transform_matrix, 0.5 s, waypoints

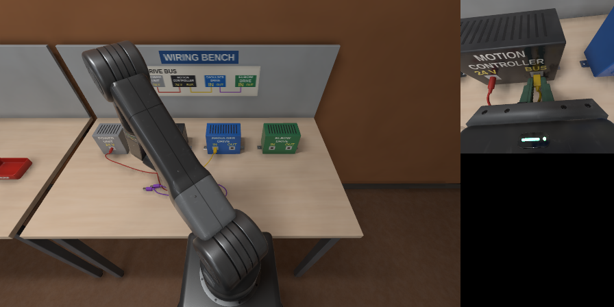R 575 262 53, 77 1 -63, 1 -100 0, 14. Base. Head 0 48. Camera -91 2 777, 67 0 -74, 0 -100 0
matrix: 0.633 0.007 0.774 0.575 0.004 -1.000 0.005 0.262 0.774 0.000 -0.633 0.053; gripper: 0.014
base: 0.000 0.000 0.000
head: -0.001 0.837

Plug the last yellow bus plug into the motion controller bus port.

matrix: 0.626 0.008 0.780 0.589 0.004 -1.000 0.006 0.262 0.780 -0.001 -0.626 0.053; gripper: 0.000
